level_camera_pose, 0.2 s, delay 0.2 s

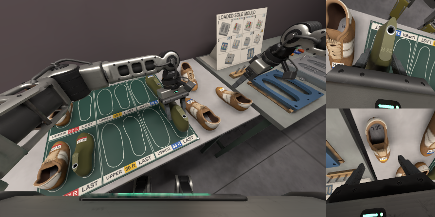R 371 323 403, -11 97 21, -88 1 -47, 96. L 56 376 257, 19 90 -40, -90 -1 -44, 57. Base. Head 0 53. Camera 448, 0 80 61, 100 0 0
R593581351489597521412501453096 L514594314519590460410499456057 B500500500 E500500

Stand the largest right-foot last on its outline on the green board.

L515594315518590460409499458047
